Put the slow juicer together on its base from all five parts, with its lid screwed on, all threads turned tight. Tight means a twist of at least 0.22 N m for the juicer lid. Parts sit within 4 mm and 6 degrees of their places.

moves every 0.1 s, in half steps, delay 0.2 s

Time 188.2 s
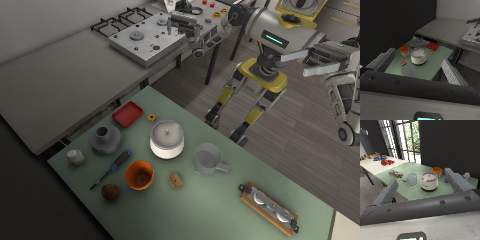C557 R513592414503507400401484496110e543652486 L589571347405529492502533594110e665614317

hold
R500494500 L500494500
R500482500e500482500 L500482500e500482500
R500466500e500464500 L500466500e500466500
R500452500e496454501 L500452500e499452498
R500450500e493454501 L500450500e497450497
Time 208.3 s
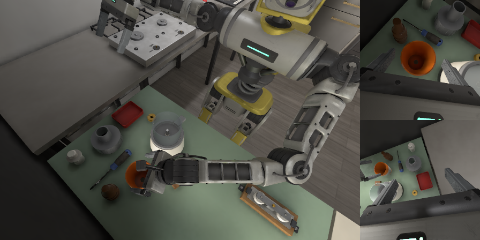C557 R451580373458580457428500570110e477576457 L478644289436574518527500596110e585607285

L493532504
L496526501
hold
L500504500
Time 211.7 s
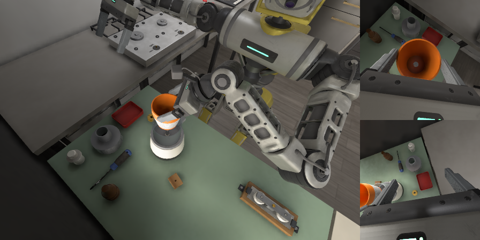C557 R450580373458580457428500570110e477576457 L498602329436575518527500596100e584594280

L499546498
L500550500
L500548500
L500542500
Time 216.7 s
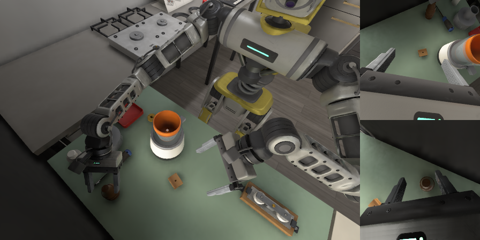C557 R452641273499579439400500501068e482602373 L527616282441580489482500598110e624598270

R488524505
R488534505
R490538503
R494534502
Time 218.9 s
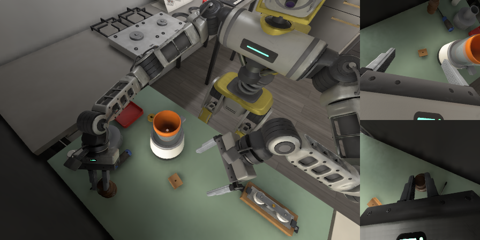C557 R450638275499579439400500502023e480601375 L527616282441580489482500598110e624598270

R541414544
R544418547502502499500
R545418548502504499500
R549422550
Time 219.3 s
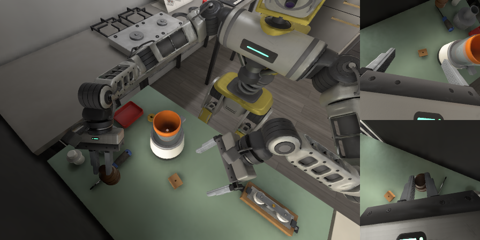C557 R458618282498579438400500504023e475600383 L527616282441580489482500598110e624598270

R553430555499502498500
R557440562500502500500
R563454567500504500500e490500529
R567468572e495508528
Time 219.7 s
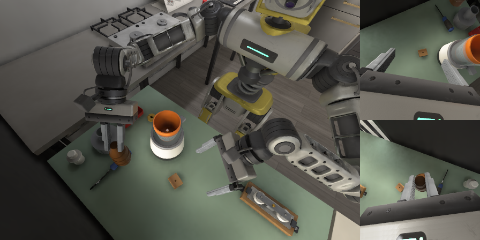C557 R468602293496579439400500506023e471596389 L527616282441580489482500598110e624598270

R570482575499504498500e494510534
R570494575
R571506573502504499500
R565514568
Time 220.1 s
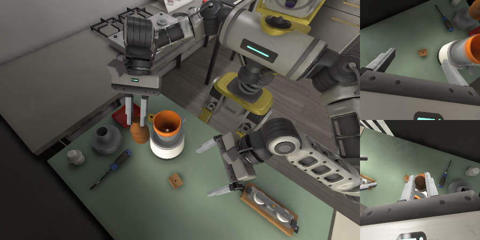C557 R482594309494578438400500509023e469597396 L527616282441580489482500598110e624598270

R556516558502502499500e494500534
R541516544e491490533
R527510527e494492521
hold
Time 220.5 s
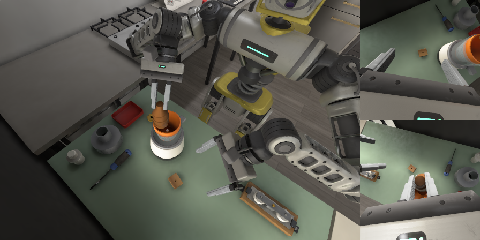C557 R496597323493579439401500512023e468598403 L527615282441580489482500598110e624598270

hold
R500500500
hold
R500504500
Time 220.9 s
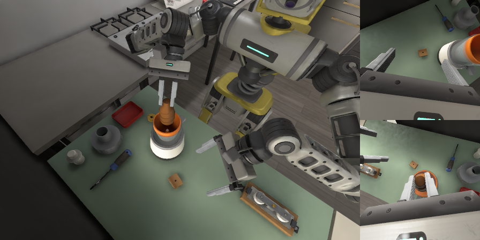C557 R499598327493579439401500512023e467597406 L527616282441580489482500598110e624598270

R500518500
R501534502500500503500
R503544500
R503550500
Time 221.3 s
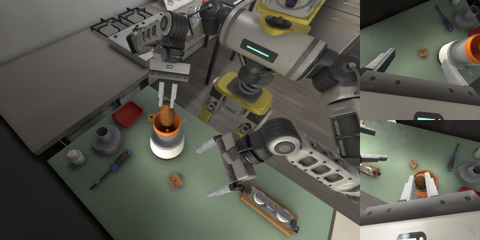C557 R499601327493579439401500512023e467598407 L527616282441580489482500598110e624598270

R500552500
R501548502
R501538502
R500530500
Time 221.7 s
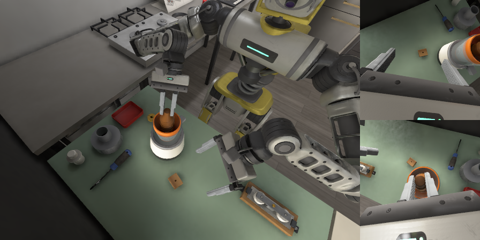C557 R499612327492579439401499512023e469603412 L527616282441580489482500598110e624598270

R500524500
R500520500
R500516500
R500512500
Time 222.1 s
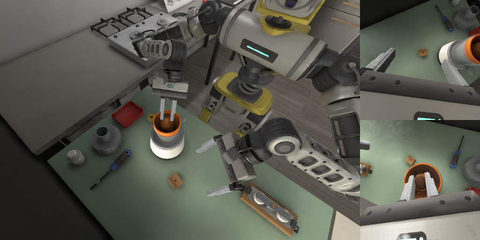C557 R500618327492579439401499512023e471607415 L527616282441580489482500598110e624598270

R500506500
hold
hold
R500506503
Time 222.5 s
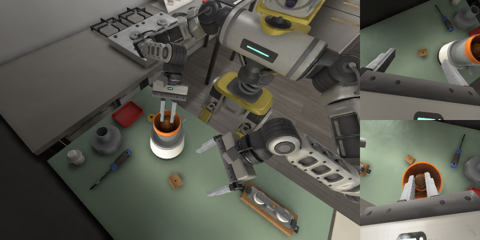C557 R500621326492579439401499512023e471608417 L527616282441580489482500598110e624598270

R500512503
R500516500
R500516500501500502521
hold
hold
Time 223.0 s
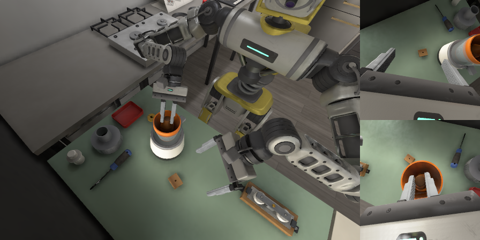C557 R500623327492579439401499512023e472608418 L527616282441580489482500598110e624598270

hold
R501498502
R501486504
R498470507502500499540
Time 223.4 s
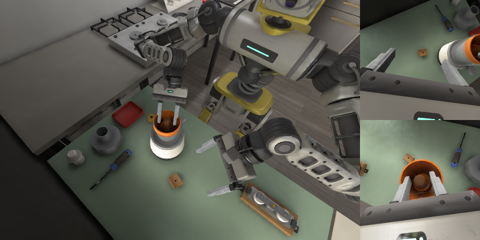C557 R499624327491579439401498512044e472609418 L527616282441580489482500598110e624598270

R484454506504496499540
R464450501510492499531
R440466487516486500500
R419486474520480499500
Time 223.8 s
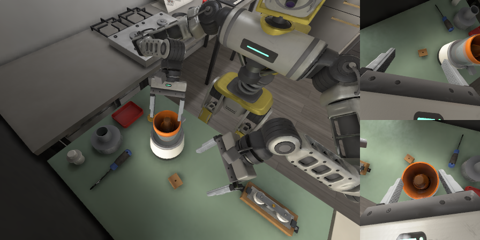C557 R497616328493580441400498510084e470606417 L527616282441580489482500598110e624598270

R407504473522478498500
R405518480520480499500
R407532491517484502500
R411540499517486502500
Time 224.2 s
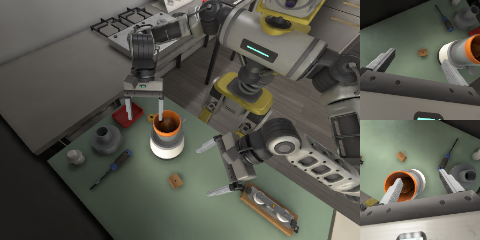C557 R480614323502588453400499495086e467599413 L527616282441580489482500598110e624598270

R421544506519482505500
R432544509524478506500
R433546514526476507500
R430548516525476508500
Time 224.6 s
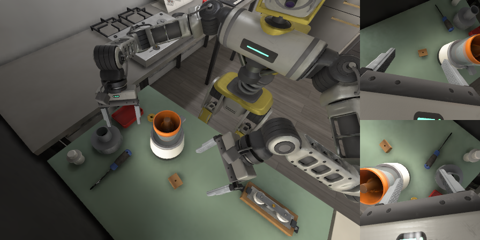C557 R462623323506594466402499482086e467597410 L527616282441580489482500598110e624598270

R427554519525476508500
R426558520523476509500
R427558519520478509500
R432554518519480510500
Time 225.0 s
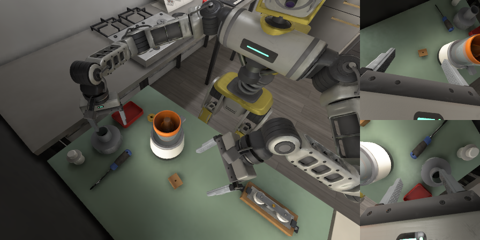C557 R447634327505599486407500464086e467595403 L527616282441580489482500598110e624598270

R447540515515486508500
R466526510509492505500
R484512506
R496504501501498502500
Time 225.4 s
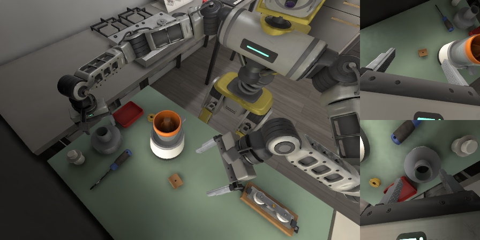C557 R434644331501600499412500453086e468594395 L527616282441580489482500598110e624598270

hold
hold
R499518498
R499534498
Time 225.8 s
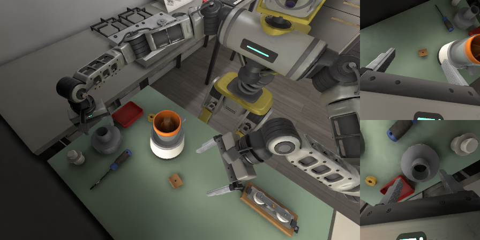C557 R433645331500600500413500451086e468594394 L527616282441580489482500598110e624598270

R500540500
R500534500498500501500
R500532500
R502532499
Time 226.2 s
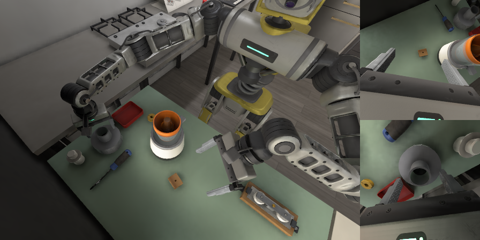C557 R432652331500600500413500452086e469596393 L527616282441580489482500598110e624598270

R500532497
R499528498500500500460
R500516500500500500460
R501504502500500500460
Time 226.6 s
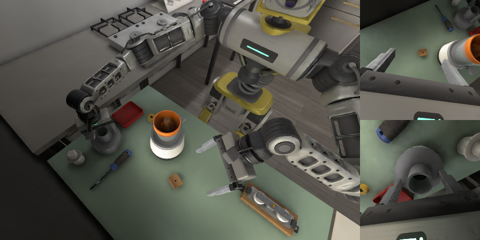C557 R432659331500600500413500452086e470598392 L527616282441580489482500598110e624598270

R500500500500500500460
R500496500500500500490
R500480500500500500490
R500460500500500500490
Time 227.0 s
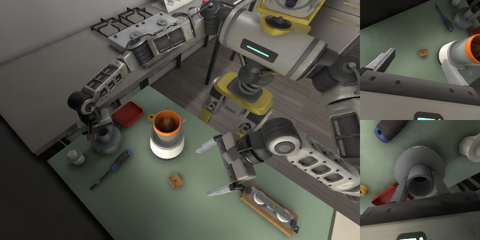C557 R433660331500600500413500452051e471599392 L527616282441580489482500598110e624598270

R504432499
R510412499500498500500
R516410500500482500500
R523420499500464500500
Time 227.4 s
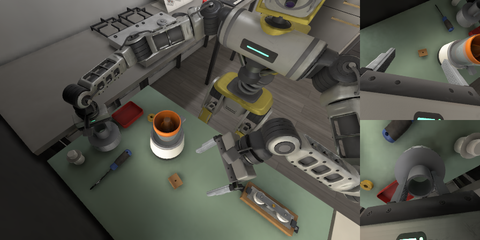C557 R433649331500600500413500451052e469596394 L527616282441580489482500598110e624598270

R530430498500452500500
R536434499502446499500
R538436499502444499500
R538438499500444500500
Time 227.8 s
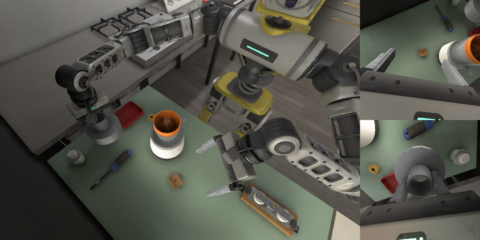C557 R439633331499600500430499429052e467590396 L527616282441580489482500598110e624598270

R541438500500444500500e492466506
R541438500500446500500e491452505
R541440500502446499500e494446508
R543442498502446499500e495444504
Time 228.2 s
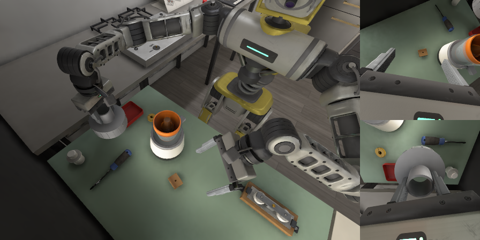C557 R447619330499600500465500406052e465584398 L527616282441580489482500598110e624598270

R544448497500444500500e498450504 Le500500500
R546452499499444498500e500454503
R548458499499446498500e501454504
R551464499500446500500e503460500
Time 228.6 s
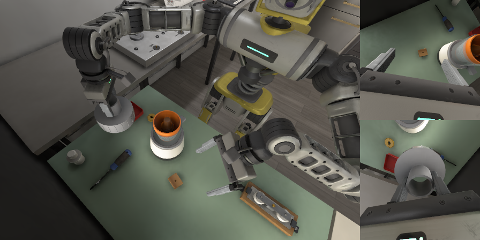C557 R457607330499600500506500400052e464572399 L527616282441580489482500598110e624598270

R554470499500446500500e504462499
R556476498502444499500e505472496
R556482498502444499500
R556488498500446500500
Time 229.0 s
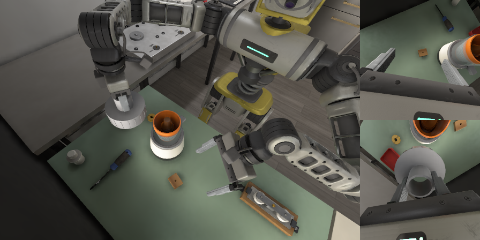C557 R468600330500600500546500411052e465564400 L527616282441580489482500598110e624598270

R558492498500446500500e505482493
R561496499500444500500e505480493
R563502497500444500500e504492489
R563508497500446500500e505500481
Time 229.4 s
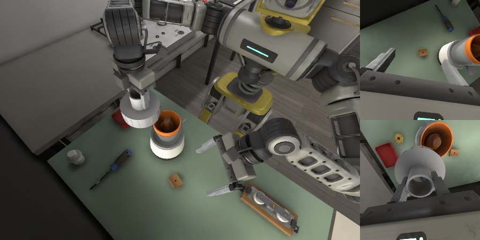C557 R480598329500600500578500437052e465560398 L527616282441580489482500598110e624598270

R561512499502448499500e505502481
R558514498502452499500
R546512499500464500500
R530508498500478500500
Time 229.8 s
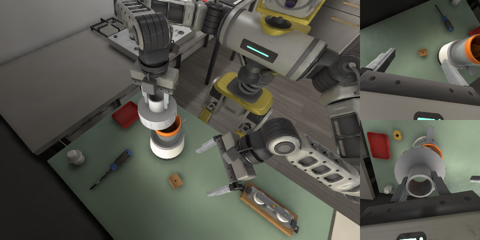C557 R494600329500600500596500473052e466559395 L527616282441580489482500598110e624598270

R516504500499488498500
hold
hold
hold
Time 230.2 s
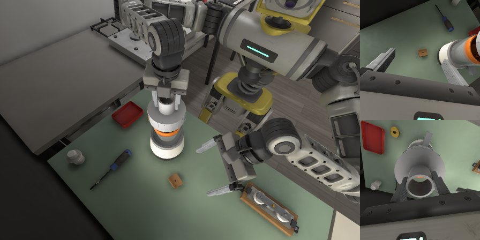C557 R500601329500600500599500488052e467560392 L527616282441580489482500598110e624598270

R499514498
R500530500
R500536500502500499500
R500530500
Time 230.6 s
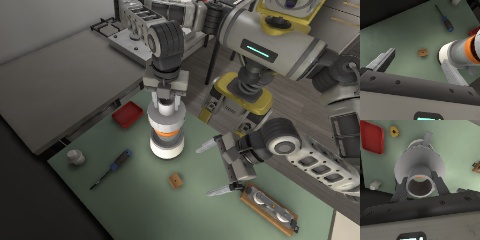C557 R499603329500600500599500488052e467561392 L527616282441580489482500598110e624598270

R502528499
R500526500
R500526500
R500524500
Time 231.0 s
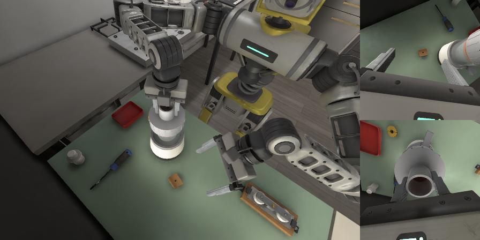C557 R500610328501600500599499488052e466564392 L527616282441580489482500598110e624598270

R500514500
hold
hold
R500502500500526500500
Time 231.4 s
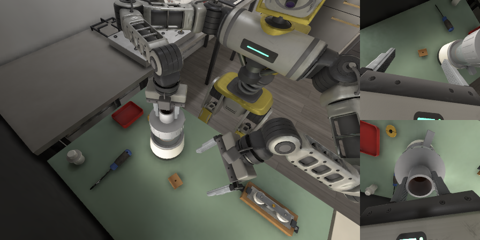C557 R500614328500600500599500488052e466566392 L527616282441580489482500598110e624598270

R500504500500556500500
R500504500500582500500
R500504500500598500500e500492503
R500504500500604500500
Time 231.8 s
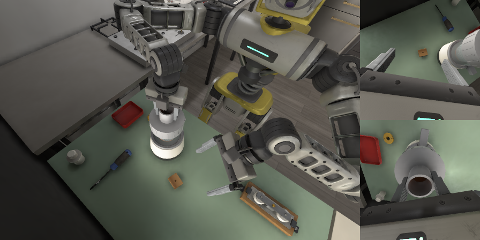C557 R500614328500600500593500462052e466566392 L527616282441580489482500598110e624598270

R500504500500604500500
R500504500500604500500
R500504500500606500500e501490502
R500504500500606500500
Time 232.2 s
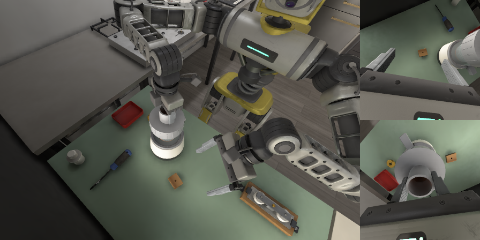C557 R500614328501600500541500409052e466565392 L527616282441580489482500598110e624598270

R500504500500606500500
R500504500502606499500
R500504500502606499500
R500504500502604499500e502492499
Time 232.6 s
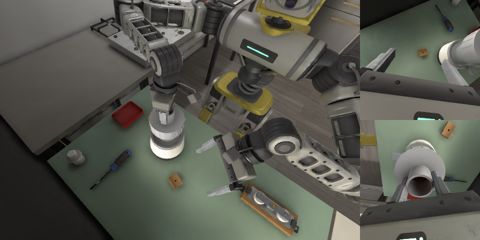C557 R500615328501600500465500406052e466563393 L527616282441580489482500598110e624598270

R500504500502604499500
R500504500502606499500
R500504500502606499500
R498504501502604499500e503488500
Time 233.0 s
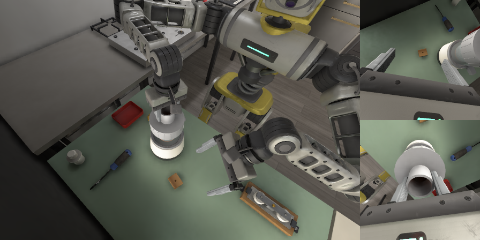C557 R500615328500600500410500457052e466562393 L527615282441580489482500598110e624598270

R498504501502604499500
R500504500502606499500
R500504500502606499500
R500504500502604499500
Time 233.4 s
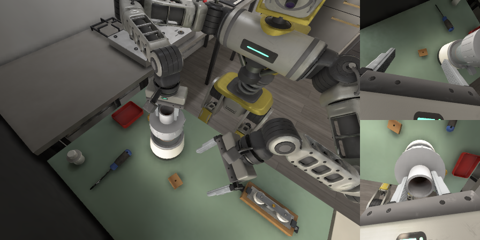C557 R500615328500600500405500532052e467560393 L527616282441580489482500598110e624598270

R498504501502604499500
R498504501502606499500e503486500
R498504501502604499500
R500504500502590499500
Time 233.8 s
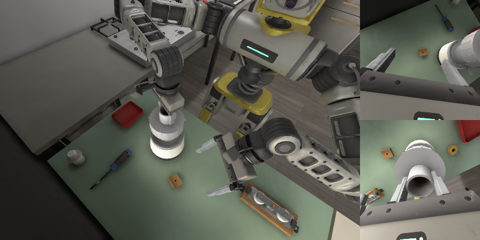C557 R500615328500600500455500589052e467559393 L527616282441580489482500598110e624598270

R500504500502576499500
R500504500502562499500
R500502500502550499500
R498502501502542499500
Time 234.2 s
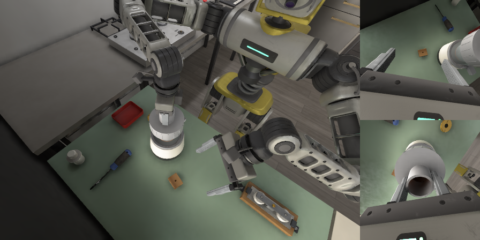C557 R499615328500600500515500599052e468556393 L527616282441580489482500598110e624598270

R500502500500534500500
R500502500501520502500
hold
hold
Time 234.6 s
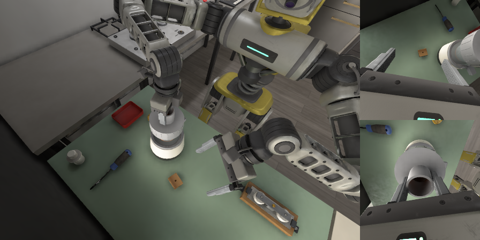C557 R499616328500600500538500592051e467556393 L527616282441580489482500598110e624598270

R500502500502508499525
hold
hold
R500500500
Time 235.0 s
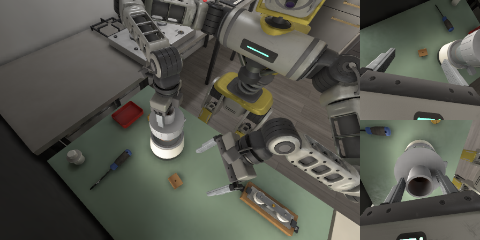C557 R499616329501600501541499591076e468556393 L527616282441580489482500598110e624598270

R500496500
R500480500
R497460500500500500486
R485434497500496503500
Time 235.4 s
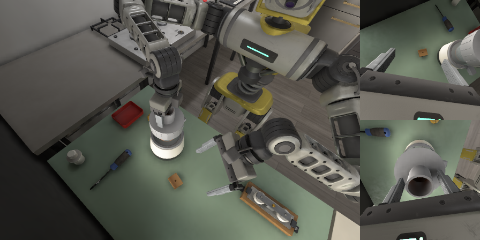C557 R499615329501600501542499591076e468556393 L527616282441580489482500598110e624598270

R469422494502490506500
R439448489504484507500
R409486485503480510500
R398524484503484510500e495512504
